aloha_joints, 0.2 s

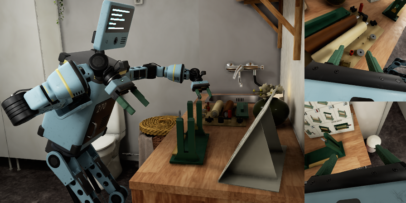R joints 143 91 -89 126 -102 79 41, 464 -442 1140, 70 -6 -71, -8 -100 0, 110. L joints 115 75 -97 68 -32 65 -81, 566 487 986, 44 -70 -57, -84 -53 0, 62. Torso joints 416. Base. Camera 837 -1419 1381, -31 93 -21, 95 30 -6
[2.002, 1.309, -1.693, 1.195, -0.562, 1.131, -1.417, 0.56, 2.500, 1.585, -1.556, 2.207, -1.782, 1.377, 0.709, 1.00, 0.416, 0.000, 0.000, 0.000]

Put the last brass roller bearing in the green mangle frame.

[1.959, 1.246, -1.679, 1.003, -0.526, 1.273, -1.547, 0.56, 2.500, 1.586, -1.556, 2.208, -1.782, 1.377, 0.708, 1.00, 0.416, 0.000, 0.000, 0.000]
